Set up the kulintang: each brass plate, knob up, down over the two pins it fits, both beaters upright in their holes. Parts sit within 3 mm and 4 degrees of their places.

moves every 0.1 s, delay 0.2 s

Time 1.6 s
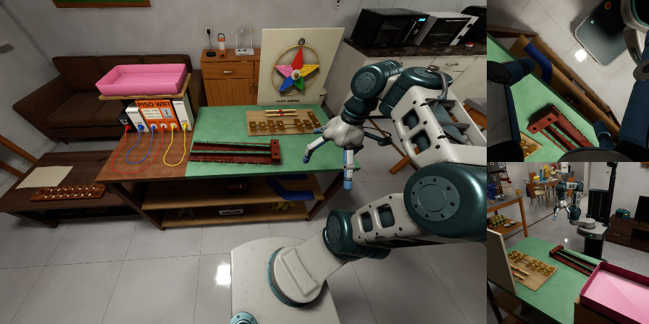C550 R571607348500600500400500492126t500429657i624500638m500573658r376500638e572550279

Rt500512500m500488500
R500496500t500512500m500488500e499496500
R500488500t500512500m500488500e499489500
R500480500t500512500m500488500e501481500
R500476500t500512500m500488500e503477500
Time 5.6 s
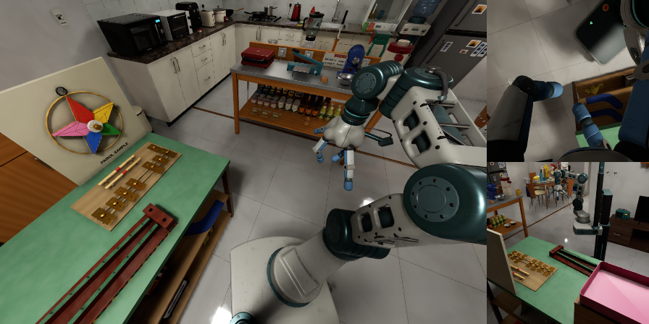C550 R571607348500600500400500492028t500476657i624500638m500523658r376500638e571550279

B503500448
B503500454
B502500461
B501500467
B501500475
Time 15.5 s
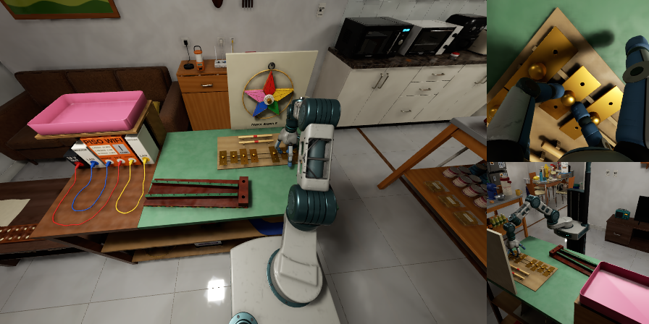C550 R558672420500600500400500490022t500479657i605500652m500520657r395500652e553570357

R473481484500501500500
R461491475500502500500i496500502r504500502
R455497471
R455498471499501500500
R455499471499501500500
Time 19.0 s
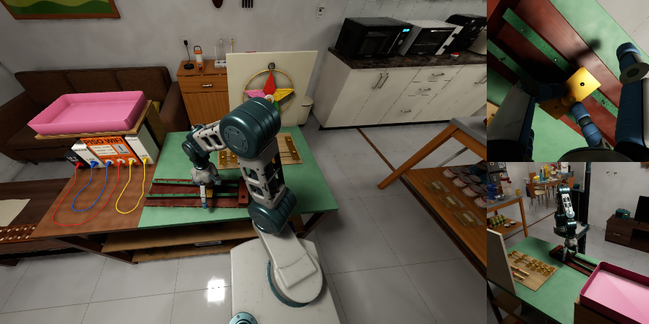C550 R458666355500600500400500502022t500479657i598500656m500520657r402500656e501554322

hold
hold
R501500500
Rt500508496i507500496m500487493r493500497
Rt500502498i517500490m500496497r483500490
Rt500497500i520500488m500503500r480500487
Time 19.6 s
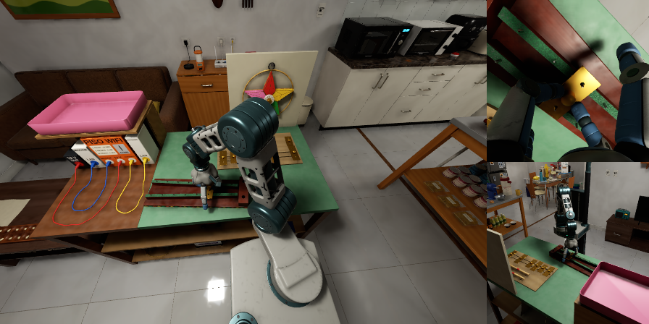C550 R458667355500600500400500502022t500479657i599500655m500520657r401500655e501554322

Ri515500490m500504500r485500489
Rt500497501i513500490m500504501r487500490
R500498501m500502500
R500492501
R500486502
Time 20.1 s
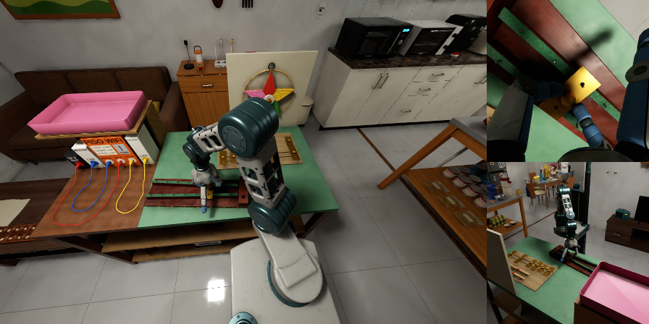C550 R458667355500600500400500502029t500476658i622500640m500524657r378500640e501554322

R502486511
R505490523500499500500
R508496536500498500500
R509501545500497500500
R509504549
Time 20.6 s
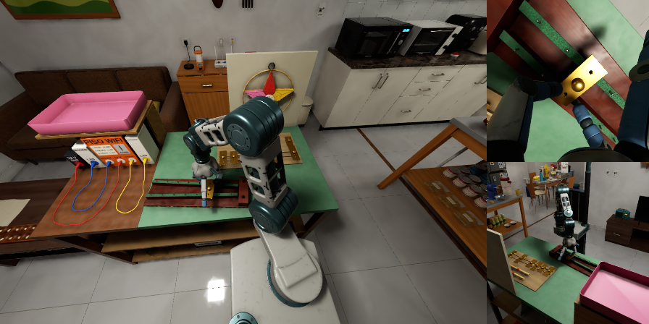C550 R459661362500600500400500501029t500476658i624500638m500524657r376500638e503554322

R510505549500498500500
R510504549500497500500
R510504549501497500500
R510504549501498500500
R510504548501498500500
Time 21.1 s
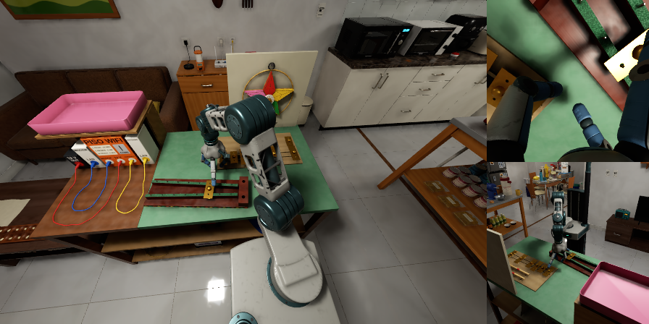C550 R465663390500600499400500495029t500476658i624500638m500524657r376500638e502562341

R508504543501498500500
R506504536501498500500
R504505524
R503506513
hold
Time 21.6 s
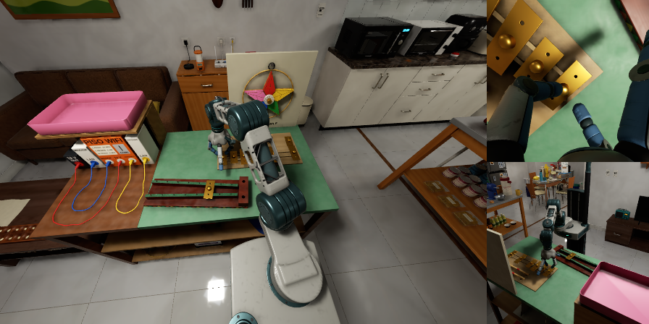C550 R468665410501600500400500492029t500476658i624500638m500524657r376500638e501571352

R500501501
hold
hold
R500504498500499501500
R500510497500498501500
R500513497
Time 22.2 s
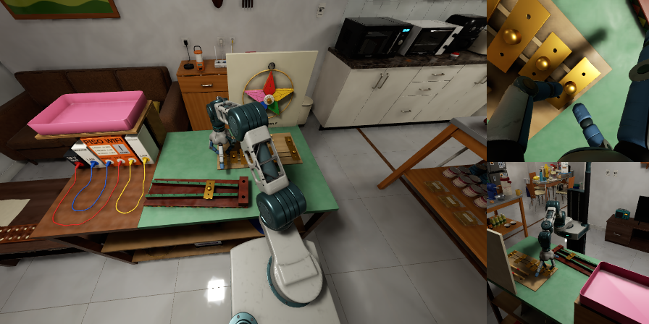C550 R469667412500600500400500492029t500476658i624500638m500524657r376500638e501574354

R500514498
R500512499
R501510500
R501506500
hold
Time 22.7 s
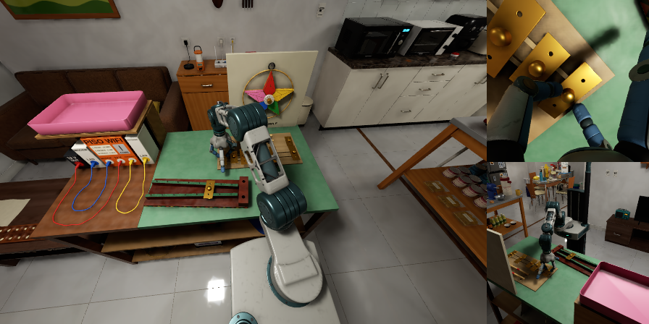C550 R469673411500600500401500490029t500476658i624500638m500524657r376500638e501576356

R500500500
hold
Rt500505500m500496501
hold
Rt500506500m500495500
Rt500506500m500494500
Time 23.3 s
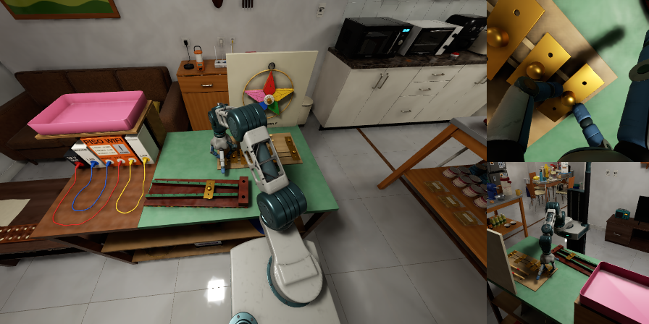C550 R469674412500600500401500490024t500479658i624500638m500522658r376500638e501576356

Rt500503499m500495498
Rt500507496i498500502m500488494r502500502
Rt500511493i494500505m500481490r506500505
Rt500513493i493500506m500480489r507500506
Ri493500506r507500506
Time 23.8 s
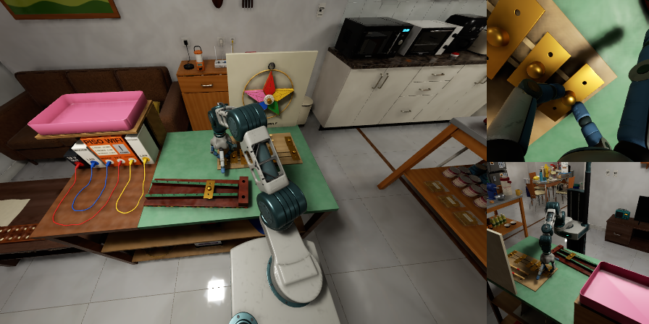C550 R469674412499600500401499490022t500481658i622500640m500521658r378500640e501576356

Ri493500505r507500505
R500500500i493500505r507500505
R500499500i493500505r507500505
R500497500i493500505r507500505
R500490500i493500505r507500505
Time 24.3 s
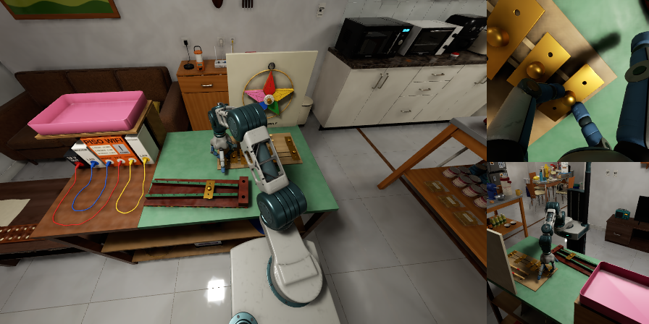C550 R469674411499600500401499490022t500481658i612500648m500521658r388500648e501576356

R500483499
R498476496i499500500r501500501
R493473490i503500498r497500498
R484480478500501500500
R476490465500502500500i498500501r497500498
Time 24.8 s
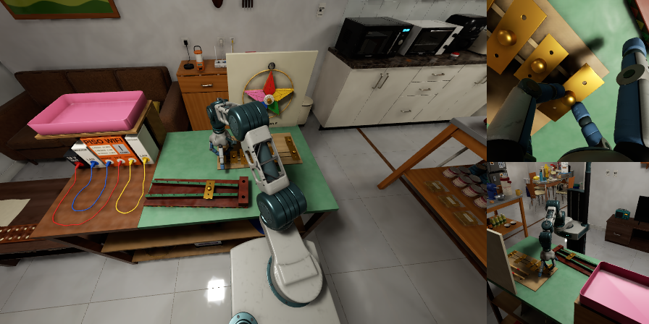C550 R468666410499600500400499490022t500481658i605500653m500521658r394500652e501573353

R472496459500502499500i498500501
R472497458500503499500
R472497457499503500500i498500501
R471497457499503500500
R471497458i497500501
